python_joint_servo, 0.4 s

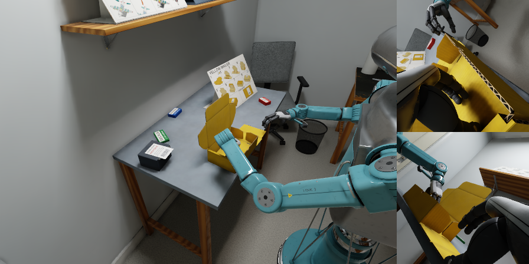R joints 6 47 -10 97 136 -41 -95, 489 -242 43, 47 60 -64, 39 51 76, 52, tips 15 13 124, 21 80 125, 4 81 126. L joints 58 12 -42 70 66 -72 -66, 581 34 18, 25 -4 -97, 7 100 -3, 44, tips 15 -16 124, 21 -75 125, 4 -76 125. Torso joints 268. Base. Camera 260 734 734, 47 -65 -60, -83 -55 -5
right.servo_j([0.110, 0.812, -0.168, 1.685, 2.380, -0.707, -1.652])
right.gripper.move(0.052)
right.move_thumb(0.015, 0.013, 0.124)
right.move_index(0.021, 0.080, 0.125)
right.move_middle(0.004, 0.081, 0.126)
left.servo_j([1.019, 0.213, -0.735, 1.221, 1.156, -1.264, -1.146])
left.gripper.move(0.044)
left.move_thumb(0.015, -0.016, 0.124)
left.move_index(0.021, -0.075, 0.125)
left.move_middle(0.004, -0.076, 0.125)
torso.move(0.268)
base.move(0.000, 0.000, 0.000)

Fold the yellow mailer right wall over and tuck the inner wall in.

right.servo_j([0.132, 0.725, -0.167, 1.541, 2.366, -0.799, -1.741])
right.move_index(0.021, 0.081, 0.125)
right.move_middle(0.004, 0.081, 0.125)
left.servo_j([1.011, 0.209, -0.738, 1.192, 1.159, -1.253, -1.170])
left.move_thumb(0.016, -0.018, 0.124)
left.move_index(0.021, -0.076, 0.125)
torso.move(0.267)
